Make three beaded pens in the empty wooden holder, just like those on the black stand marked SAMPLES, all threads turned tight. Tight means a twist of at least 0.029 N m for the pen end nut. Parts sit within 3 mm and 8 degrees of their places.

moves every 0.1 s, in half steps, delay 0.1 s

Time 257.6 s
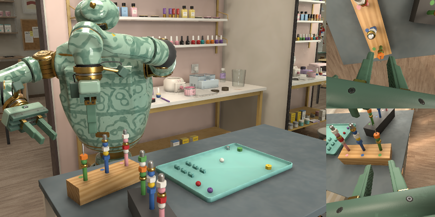C514 R422568449574549454447500415030e328550522 L456557437500600499522499402026e502516493

L595510554
L595526554
L594542552
L593548551
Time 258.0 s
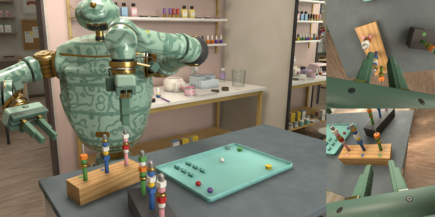C514 R422568449574549454447500415030e328550522 L476558447500600499522499402026e527516499

L590552550
L590550550
L591552552
L590550550
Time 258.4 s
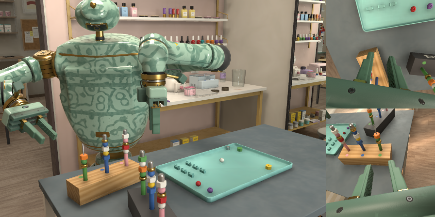C514 R422568449574550454447500415030e328550522 L494567457499600499522500402026e546522509

L590550550
L590550550
L587548550
L586548548
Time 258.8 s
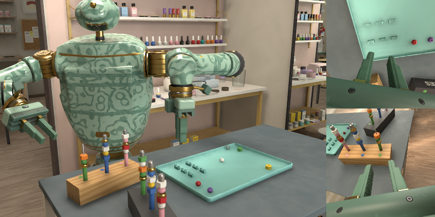C514 R422568449574550454447500415030e328550522 L513577467499600500522500402026e560529524

L587548550
L587548550
L589548549
L581544544
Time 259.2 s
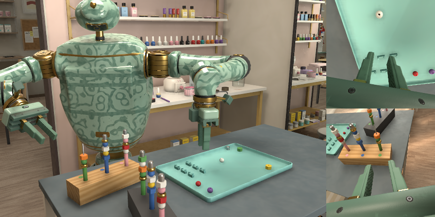C514 R422568449574550454447500415030e328550522 L531587477499600500522500402026e569532540

L562534535
L540522523
L520512511
hold
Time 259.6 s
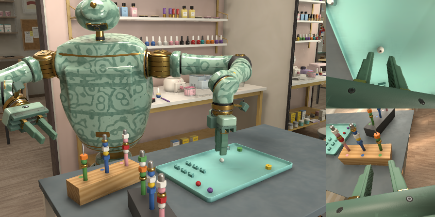C514 R422568449574550454447500415030e328550522 L545594484499600500522500402026e573533551

hold
hold
L498510501
L498518501
L498526501
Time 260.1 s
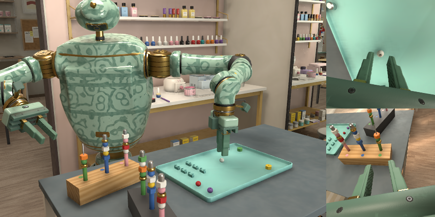C514 R422568449574550454447500415030e328550522 L545595484499600500522500402026e573533552

L501530502499500498500
L499528503
L498520501
L498512501
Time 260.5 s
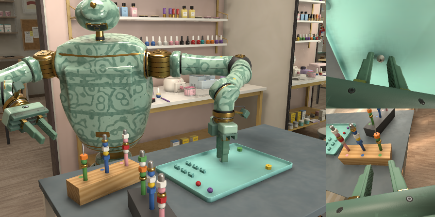C514 R422568449574550454447500415030e328550522 L545600484500600500522500402026e573534551

hold
hold
L500502500500500500474
hold
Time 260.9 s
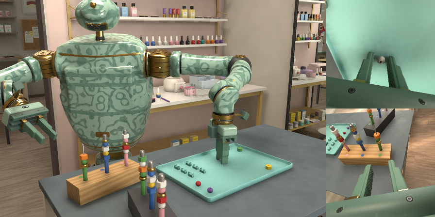C514 R422568449574550454447500415030e328550522 L545602484500600500522500402026e573534551

hold
hold
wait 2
L501484502
L494466499
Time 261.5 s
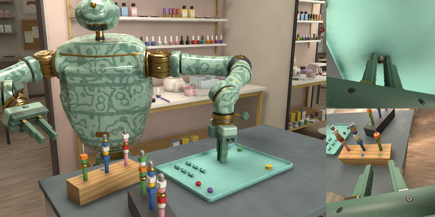C514 R422568449574550454447500415030e328550522 L545602484500600500522500402014e573534551

L475450488
L450444473
L427446460
L411452451e472488423
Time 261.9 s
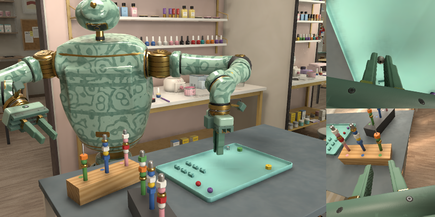C514 R422568449574550454447500415030e328550522 L540592482500600500522500402014e572533548

L405456449e463482414
L406456450
L406456450
L406454448
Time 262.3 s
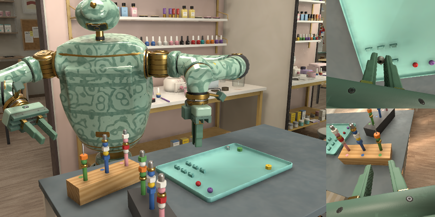C514 R422569449574550454447500415030e328550522 L521582472500600500522500402014e564531530

L406454450
L406456450
L405456449
L405456449
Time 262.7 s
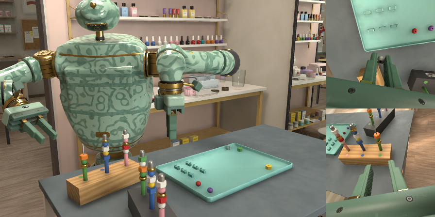C514 R422568449574550454447500415030e328550522 L501572461501600501522500402014e551526514

L406456450
L406456450
L405456449
L405462449
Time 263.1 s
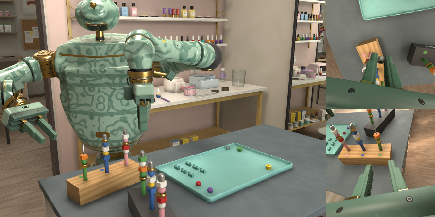C514 R422568449574550454447500415030e328550522 L482562450501600501522501402014e533519501

L402472448
L401482447
L401494447498500501500
L415506454
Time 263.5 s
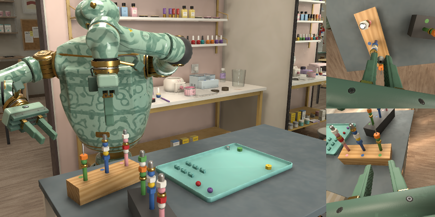C514 R422568449574550454447500415030e328550522 L461555440501600501522501402014e507515494

L443520469
L473528485
L494522495
hold
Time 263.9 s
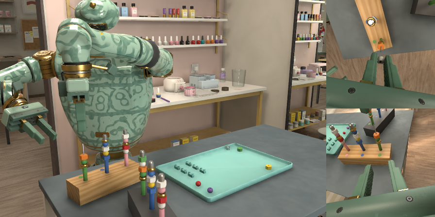C514 R422568449574550454447500415030e328550522 L448557433501600500522500402014e486517493

hold
hold
L499514503
L499526503
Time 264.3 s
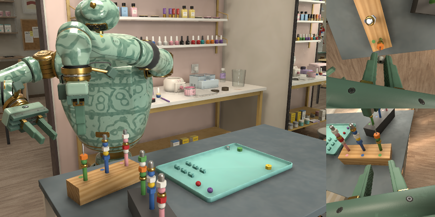C514 R422568449574550454447500415030e328550522 L448559433500600500522500402014e486518493

L501532504
L502530503
L501524502
L501516502
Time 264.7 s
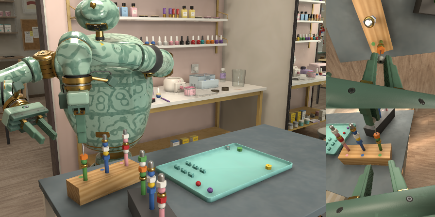C514 R422568449574550454447500415030e328550522 L448565433500600500522500402014e488521493

L499508503
hold
L501502502
hold
L501504502
L501514502
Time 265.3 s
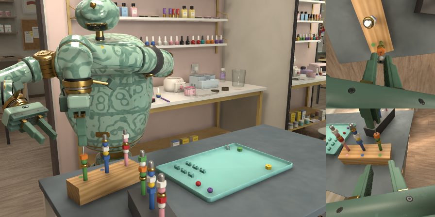C514 R422568449574550454447500415030e328550522 L448566433500600500522500402014e489522492

L500526500
L500532500
L498530501500500500510
L501520502
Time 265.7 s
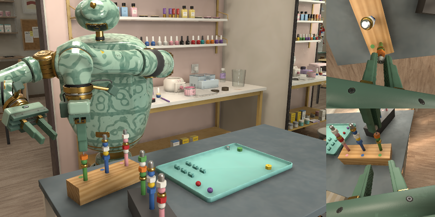C514 R422568449574550454447500415030e328550522 L448570433500600500522500402014e489524492

hold
hold
hold
hold
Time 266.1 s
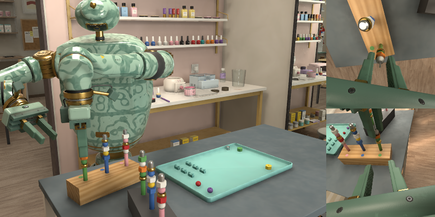C514 R422568449574550454447500415030e328550522 L448573433500600500522500402024e490525492

L500484500
L501466502
L511442509
L528428520e543448507
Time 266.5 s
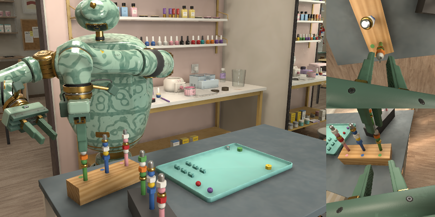C514 R422568449574550454447500415030e328550522 L448568433500600500522500402024e489524492

Re498488497 L556436537498498501500
L579458552500496500500
L595476561
L594490564503496501500
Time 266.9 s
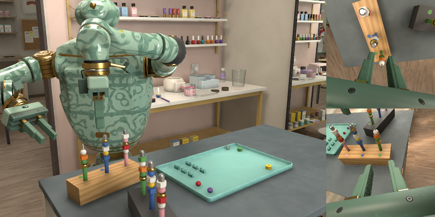C514 R422568449574550454447500415030e327549522 L460556441500600499524499403024e506515494

L595504561503494501500
L596516563503494501504
L594528564
L592536563502496499500
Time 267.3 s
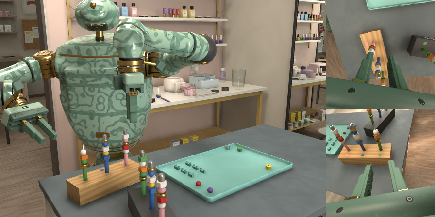C514 R422568449574550454447500415030e327549522 L480557453499600499527499404028e531514501

L590542562
L589542560502496499500
L592542561503496501500
L591542559503494501500
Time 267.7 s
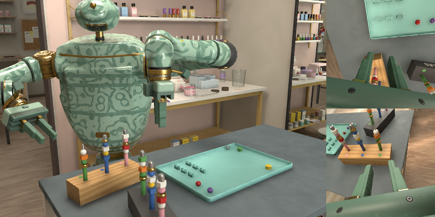C514 R422568449574550454447500415030e327549522 L498565465500600499529499404028e550520513

L589542560
L588542558503496498500
L589542560502496499500
L589542560502496499500
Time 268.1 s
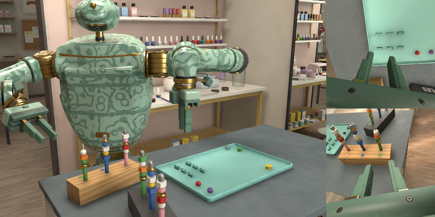C514 R422568449574550454447500415030e327549522 L517573477500600500532500405028e564526530

L590542562502496499500
L588540558502496499500
L587540557502494499500
L587542560
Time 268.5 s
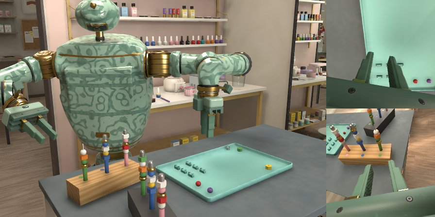C514 R422568449574550454447500415030e327549522 L536581489500600500535500406028e572531549

L587540560500496500500
L588540558500496500500
L587540557500496500500
L580538554501496497500e497510570
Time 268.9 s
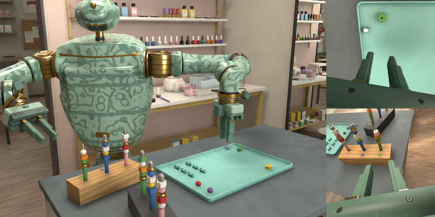C514 R422568449574550454447500415030e327549522 L554589500499600500537500407028e575533569

L560528542501496497500e496512551
L540518526
L518510512
L506506505
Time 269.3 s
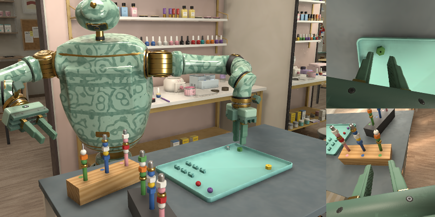C514 R422568449574550454447500415030e327549522 L565594508500600500539500408028e574535580

L500502500500500500500
hold
L500504500
L501510502
L501518502
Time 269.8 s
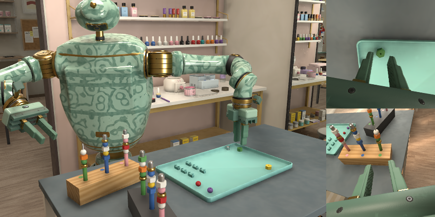C514 R422568449574550454447500415030e327549522 L566595508500600500539500408028e574535580

L501526502
L498530501
L500528500
L500522500
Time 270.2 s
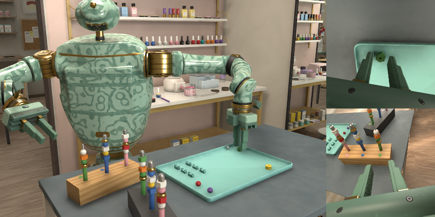C514 R422568449574550454447500415030e327549522 L566599508500600500539500408028e574535580

L500514500
hold
hold
L499500503500500500472
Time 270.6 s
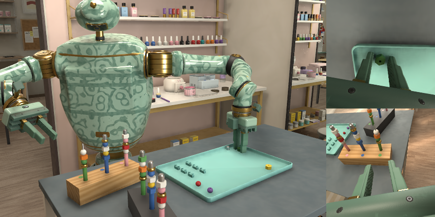C514 R422568449574550454447500415030e327549522 L566602508500600500539500408028e574535579

hold
L500502500
hold
hold
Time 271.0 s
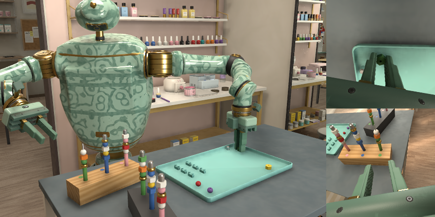C514 R422568449574550454447500415030e327549522 L566601508500600500539500408016e574535579

hold
L498486501
L496470498
L479456487
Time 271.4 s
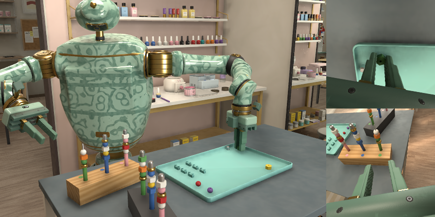C514 R422568449574550454447500415030e327549522 L566599508500600500539500408016e574535580

L460450474500502500500
L436454459500504500500
L418460447
L412466442500504500500
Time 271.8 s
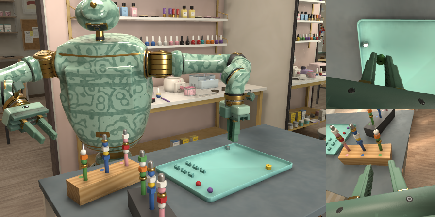C514 R422568449574550454447500415030e327549522 L556589502500600500538500407016e575533574

L412466442500504500500
L413466443498504501500
L410466443499504503500
L412466442499504503500
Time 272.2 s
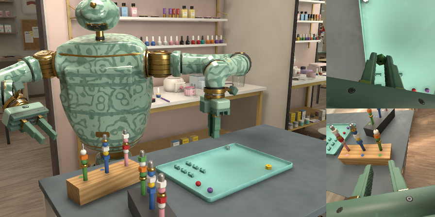C514 R422568449574550454447500415030e327549522 L537582490500600500536500407016e574531556

L412466442500504500500e467478402
L413466443500504500500
L410464443498506501500
L410466443
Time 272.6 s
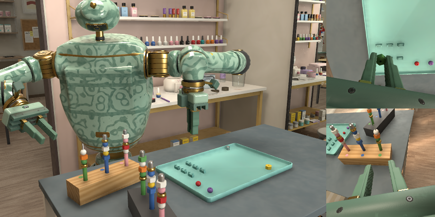C514 R422568449574550454447500415030e327549522 L518574478500600501533501406016e567528535

L411466444498504501500
L410466443500504500500
L410466443498504501500
L412466442498504501500
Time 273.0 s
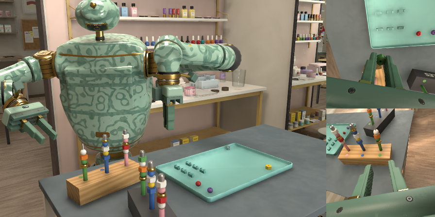C514 R422568449574550454447500415030e327549522 L500566466500600501530501405016e554523517

L412466442497504499500
L413466443498504501500
L411468444498504501500
L410474443498506501500
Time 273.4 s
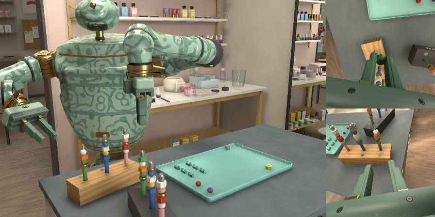C514 R422568449574550454447500415030e327549522 L481559454500600501527501404016e537517504

L408482439
L407490438497504499500
L410496438497504499500
L415500442498504501500
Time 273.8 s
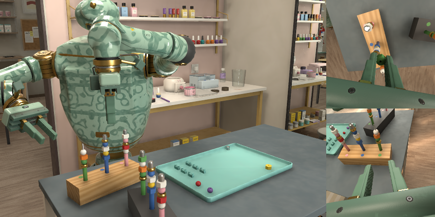C514 R422568449573550454447500415030e327549522 L462555442500600501524501403016e513514495

L425508450497504502500
L450520469
L477528484
L497520492
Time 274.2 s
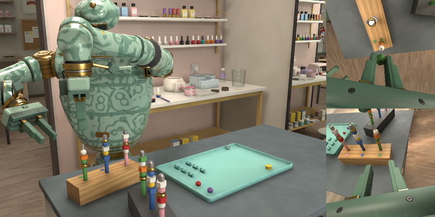C514 R422568449574550454447500415030e327549522 L448557433500600500522501402016e487516493

L501510497500500500500
hold
hold
L502514503
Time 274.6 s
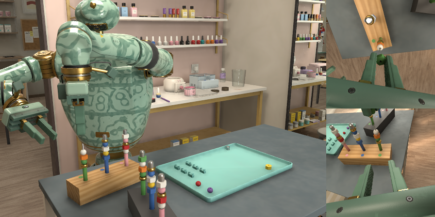C514 R422568449574550454447500415030e327549522 L448558432500600500522500402016e485518493

L502526506
L502532506
L501532504500502500500
L499526503
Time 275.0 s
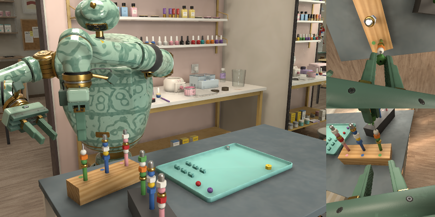C514 R422568449574550454447500415030e327549522 L448563433500600500522500402016e488520493

L499516503
L501508502
hold
hold
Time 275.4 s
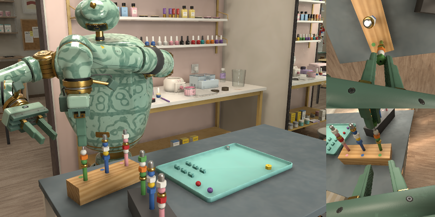C514 R422568449574550454447500415030e327549522 L448566433500600500521500402016e489522492

hold
L501508502
L501514502
L500518500
L498516501500500500510
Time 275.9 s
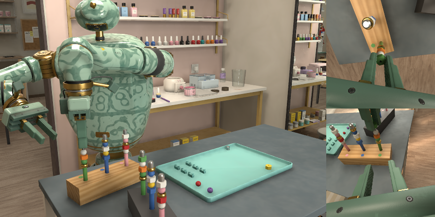C514 R422568449574550454447500415030e327549522 L448568433500600500521500402016e490523492

hold
L501504502
hold
hold
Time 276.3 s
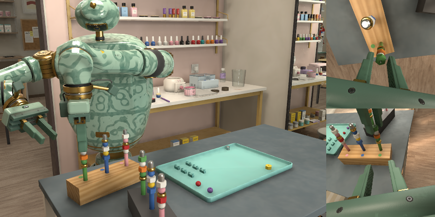C514 R422568449574550454447500415030e327549522 L448569433500600500521500402026e490524492

hold
R513510494 L501484502
R527518486 L505466504500496500500
R546530476 L520448515500488500500
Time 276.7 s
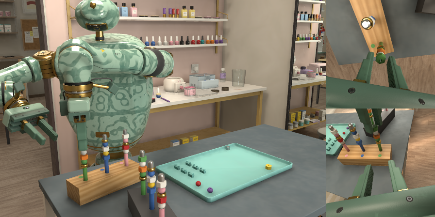C514 R424569448574550454447500415030e328550522 L448567433500600500521500402026e490523492

R558540468 L540444531500480500500e571452508
R567546464 L561452543500472500500
R565544463 L573468554500464500500
R552534470 L579484560500460500500
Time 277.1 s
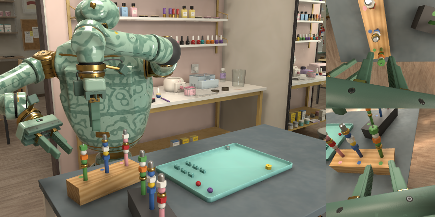C514 R436577441574550454447500415030e339553515 L457557439500600499537499407026e502515493

R537524480 L580494561502460499500
R518514490 L578506561503460501500
L577514559503460501494
L577524559503460501500
